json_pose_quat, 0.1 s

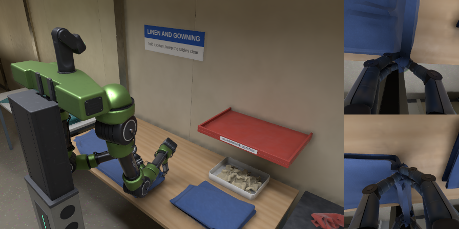R 515 -29 85, 0 -6 -100, 1 -100 6, 0, tips 0 -9 143, 12 4 147, -12 9 146. L 349 -30 86, 0 -6 -100, 1 -100 6, 1, tips 0 10 142, 12 -8 145, -12 -9 144. Base. Camera -408 -942 1107, 67 61 -43, 67 -74 1
{"right": {"position": [0.515, -0.029, 0.085], "rotation": [0.029, 1.000, 0.005, -0.001], "gripper": 0.000, "thumb": [0.000, -0.009, 0.143], "index": [0.012, 0.004, 0.147], "middle": [-0.012, 0.009, 0.146]}, "left": {"position": [0.349, -0.030, 0.086], "rotation": [0.030, 1.000, 0.004, -0.001], "gripper": 0.001, "thumb": [0.000, 0.010, 0.142], "index": [0.012, -0.008, 0.145], "middle": [-0.012, -0.009, 0.144]}, "base": [0.000, 0.000, 0.000]}

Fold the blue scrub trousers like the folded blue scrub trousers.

{"right": {"position": [0.515, -0.007, 0.110], "rotation": [0.043, 0.999, 0.005, -0.001], "thumb": [0.000, 0.015, 0.130], "index": [0.012, -0.017, 0.135], "middle": [-0.012, -0.011, 0.136]}, "left": {"position": [0.348, -0.009, 0.110], "rotation": [0.044, 0.999, 0.004, -0.001], "gripper": 0.000, "thumb": [0.000, -0.011, 0.131], "index": [0.012, 0.011, 0.136], "middle": [-0.012, 0.007, 0.137]}}
